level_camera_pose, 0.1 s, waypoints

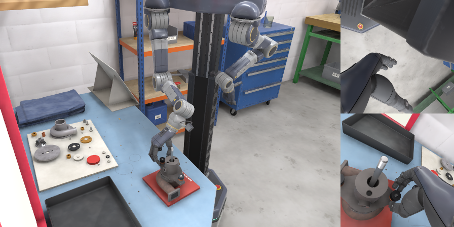R -10 771 932, 6 99 -13, -91 0 -42, 29, tips 15 25 124, 24 68 125, 6 69 125, -10 41 65, -22 40 58. L 397 680 1440, 73 14 67, 27 -96 -10, 96, tips 15 12 123, 21 -106 124, 4 -106 125, -13 -107 122, -28 -104 102. Base. Camera 869, 2 50 86, 100 -3 0
R497693483506599487409500458029t500500500i500500500m500500500r500500500l500500500 L599670610573514567527404490096t500500500i500500500m500500500r500500500l500500500 B500500500

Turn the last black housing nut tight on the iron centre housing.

R497693483510599489426500432029 L599670610574514566527404491096
